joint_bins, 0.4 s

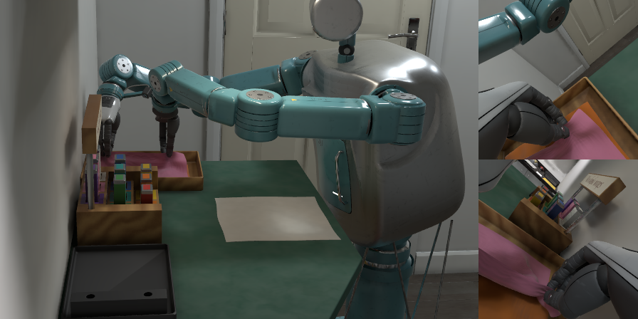R joints 85 24 -37 62 80 -79 -43, 698 -154 858, 7 15 -99, 41 90 17, 0, tips 18 38 122, 21 52 124, 5 45 124. L joints 109 -3 -84 63 103 -69 -30, 548 -128 858, 1 11 -99, 6 99 11, 0, tips 16 -48 124, 21 -61 124, 5 -55 126. Torso joints 132. Base. Camera 877 1524 1416, -28 -90 -32, -96 28 4

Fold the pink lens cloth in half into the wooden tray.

122 133 127 125 128 128 119 0 128 128 128 128 128 128 128 128 128 124 115 117 115 131 139 124 1 128 128 128 128 128 128 128 128 128 128 128 128 128
